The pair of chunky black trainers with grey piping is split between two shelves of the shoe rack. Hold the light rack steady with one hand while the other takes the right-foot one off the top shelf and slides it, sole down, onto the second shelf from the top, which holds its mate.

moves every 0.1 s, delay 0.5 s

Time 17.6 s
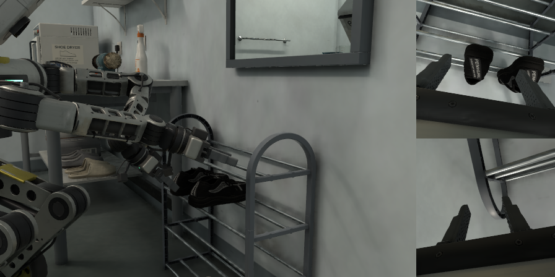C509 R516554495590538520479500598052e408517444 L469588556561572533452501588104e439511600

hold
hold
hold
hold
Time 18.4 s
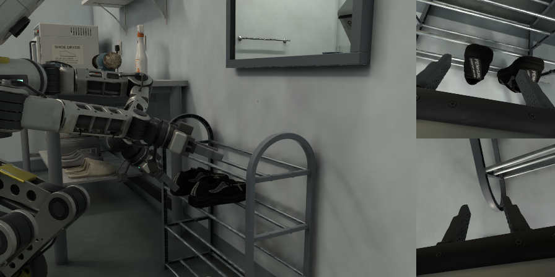C509 R507551493591538520479500598052e405516435 L469588556561572533452501588104e439511600

hold
hold
hold
hold
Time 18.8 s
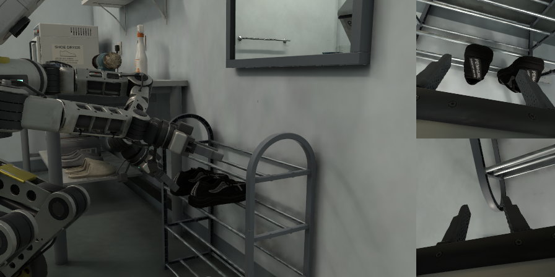C509 R507551493591538520479500598052e405516435 L469588556561572533452501588104e439511600

done
